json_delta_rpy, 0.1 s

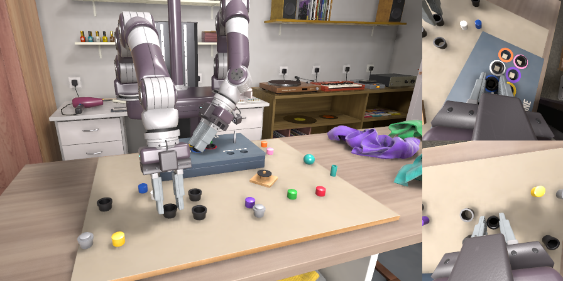R 656 -141 41, 26 2 -97, 8 -100 0, 30. L 429 -28 77, 13 -60 -79, -97 -24 2, 30. Base. Camera 1133 -192 353, -90 26 -34, 28 96 0

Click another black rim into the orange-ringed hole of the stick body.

{"right": {"position": {"x": -0.6, "y": 0.4, "z": 3.5}, "rotation": {"roll": 0.1, "pitch": 0.0, "yaw": 0.5}, "grip": 0.00}, "left": {"position": {"x": 0.2, "y": -0.6, "z": 2.6}, "grip": 0.00}}
